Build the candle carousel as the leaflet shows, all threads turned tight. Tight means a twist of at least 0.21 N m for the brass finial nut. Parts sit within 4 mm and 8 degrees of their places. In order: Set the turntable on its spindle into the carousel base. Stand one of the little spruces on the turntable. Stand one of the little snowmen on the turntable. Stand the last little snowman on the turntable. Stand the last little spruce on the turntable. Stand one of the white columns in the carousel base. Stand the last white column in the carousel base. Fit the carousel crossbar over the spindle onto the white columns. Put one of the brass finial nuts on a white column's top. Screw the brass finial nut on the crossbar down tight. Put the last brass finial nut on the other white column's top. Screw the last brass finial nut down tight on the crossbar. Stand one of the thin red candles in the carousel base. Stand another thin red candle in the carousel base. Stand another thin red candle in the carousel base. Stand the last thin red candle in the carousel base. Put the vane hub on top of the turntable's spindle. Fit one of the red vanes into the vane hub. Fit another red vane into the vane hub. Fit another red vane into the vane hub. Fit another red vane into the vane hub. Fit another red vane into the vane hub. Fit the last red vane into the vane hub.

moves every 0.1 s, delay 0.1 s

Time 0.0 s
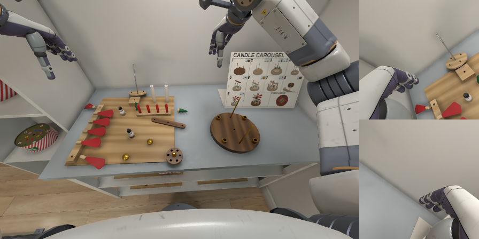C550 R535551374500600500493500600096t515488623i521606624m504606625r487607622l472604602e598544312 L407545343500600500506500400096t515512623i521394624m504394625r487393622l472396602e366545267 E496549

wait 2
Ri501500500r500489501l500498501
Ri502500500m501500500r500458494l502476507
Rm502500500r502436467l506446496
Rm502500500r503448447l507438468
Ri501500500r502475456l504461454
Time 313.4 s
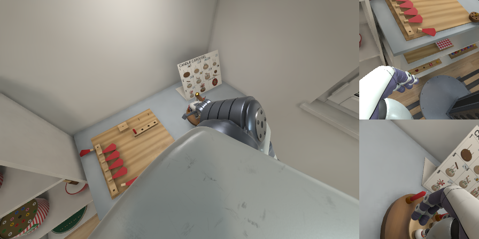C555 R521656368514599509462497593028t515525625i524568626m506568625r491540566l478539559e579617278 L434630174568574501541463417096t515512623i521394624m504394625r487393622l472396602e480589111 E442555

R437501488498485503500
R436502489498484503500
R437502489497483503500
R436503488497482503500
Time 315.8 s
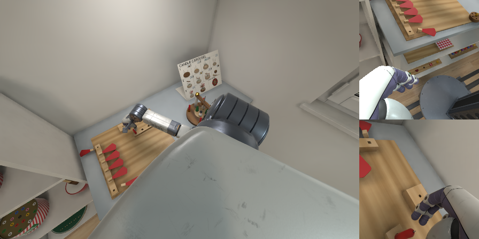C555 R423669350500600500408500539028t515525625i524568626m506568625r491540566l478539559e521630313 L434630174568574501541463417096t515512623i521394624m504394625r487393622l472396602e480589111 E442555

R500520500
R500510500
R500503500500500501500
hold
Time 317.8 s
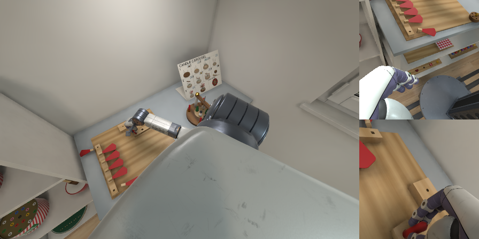C555 R423677350499600500408499539006t515535625i524556626m507558625r490540562l479540556e522631311 L434630174568574501541463417096t515512623i521394624m504394625r487393622l472396602e480589111 E442555

R500494500
R500483500
R501475506
R504473516500501500500
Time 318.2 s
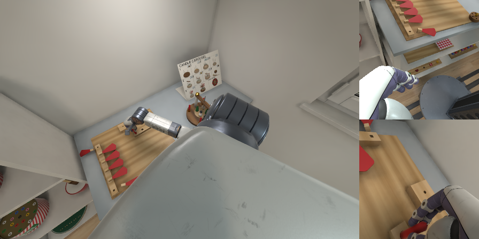C555 R423672350499600500408499539006t515535625i524556626m507558625r490541560l479540555e522631312 L434630174568574501541463417096t515512623i521394624m504394625r487393622l472396602e480589111 E442555

R509473530500502500500
R515474544500504500500i499496499
R520474554500505500500
R524475556500505500500l500501499
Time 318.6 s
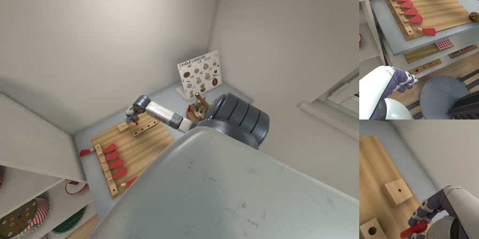C555 R427661364499600501410499543006t515535625i524556626m507558625r490541560l479540555e523628319 L434630174568574501541463417096t515512623i521394624m504394625r487393622l472396602e480589111 E442555

R528475556500506500500t501507498
R530476554500507500500
R534475554500508501500e510485521
R537475552500508501500e512486519
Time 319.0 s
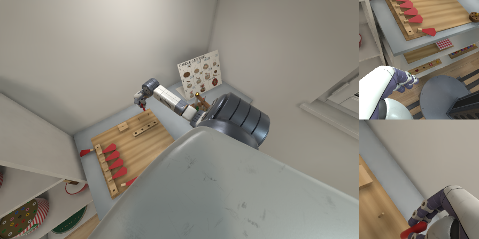C555 R439651387499600500414499551006t515536625i524556626m507558625r490541560l479541554e527621330 L434630174568574501541463417096t515512623i521394624m504394625r487393622l472396602e480589111 E442555

R540476548500508500500e514485518
R543475545500509500500
R546476541500509500500
R551477538501510500500
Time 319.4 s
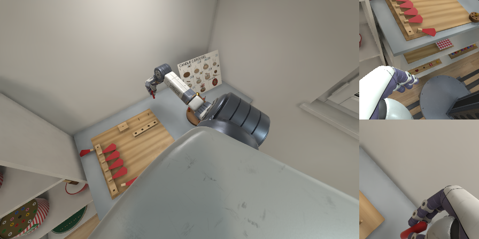C555 R456641406498600500421498561006t515536625i524556626m507558625r490541560l479541554e532615337 L434630174568574501541463417096t515512623i521394624m504394625r487393622l472396602e480589111 E442555

R554479532501510500500
R558480526500510500500
R561481520500510500500
R563483514500510501500
